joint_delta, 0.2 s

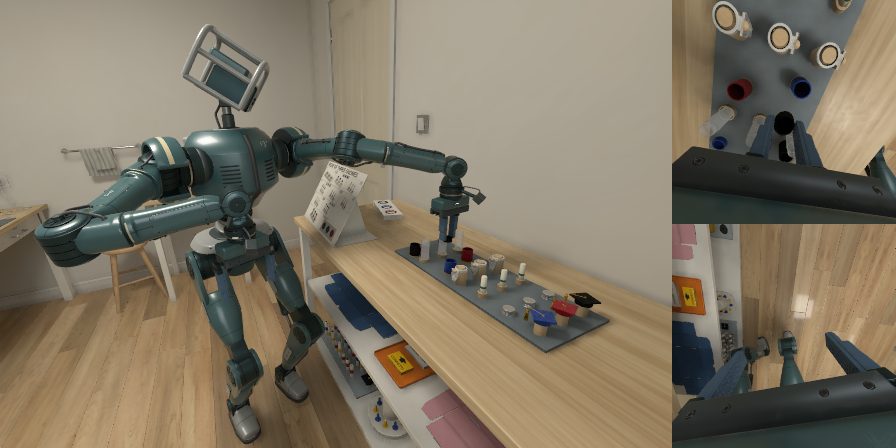R joints 70 48 -75 121 -101 97 -110, 379 -173 108, 0 0 -100, 0 -100 0, 110. L joints 98 -8 114 56 -109 -76 -60, 582 392 114, 0 0 -100, -27 -96 0, 27. Torso joints 360. Base. Camera 985 -440 484, -69 63 -34, 69 73 -5

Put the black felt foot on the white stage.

L506498498509499497494499 B500500500
